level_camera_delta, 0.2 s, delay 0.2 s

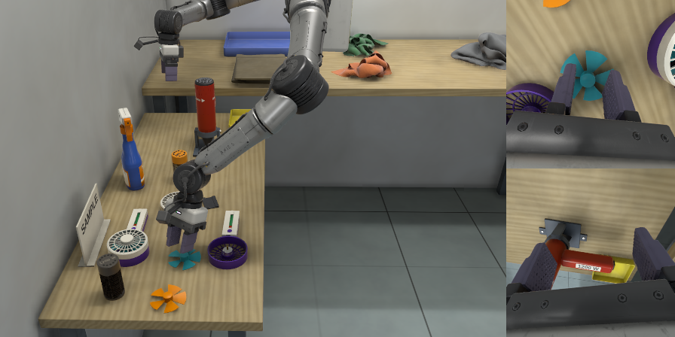R -294 587 1623, -7 99 -10, -28 8 96, 94. L -184 773 937, -21 94 -29, -81 0 59, 35. Base. Camera 830, 0 51 86, 100 1 0

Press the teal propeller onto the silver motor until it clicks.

L499521500 B500500500
